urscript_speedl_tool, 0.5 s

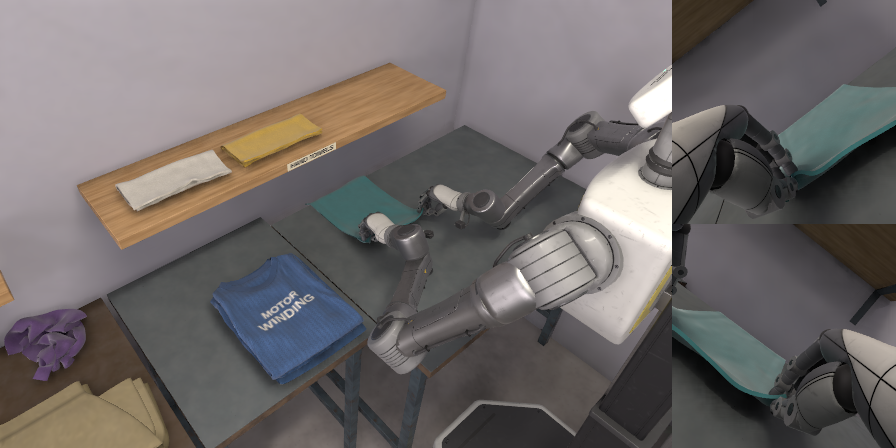R 284 1088 1255, -34 88 33, -62 -47 63, 0, tips 19 50 133, 26 63 136, 7 54 133, -11 53 131. L 111 1088 1139, -23 91 36, 50 42 -76, 1, tips 18 -47 132, 25 -64 136, 7 -63 135, -11 -57 131. Base. Camera 1139, 0 67 74, 100 0 0

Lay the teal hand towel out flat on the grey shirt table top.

speedl(in_tool([0.017, -0.099, -0.059, -0.03, 0.00, 0.00]), a=5) # right
rq_move(255) # right
set_thumb([0.000, 0.000, 0.000]) # right
set_index([0.000, 0.000, 0.000]) # right
set_middle([0.000, 0.000, 0.000]) # right
set_ring([0.000, 0.000, 0.000]) # right
speedl(in_tool([0.004, 0.109, -0.056, 0.10, 0.00, 0.00]), a=5) # left
rq_move(255) # left
set_thumb([0.000, 0.000, 0.000]) # left
set_index([-0.001, 0.002, -0.001]) # left
set_middle([-0.001, 0.002, 0.000]) # left
set_ring([0.000, 0.000, 0.000]) # left
set_base([0.000, 0.000, 0.000])
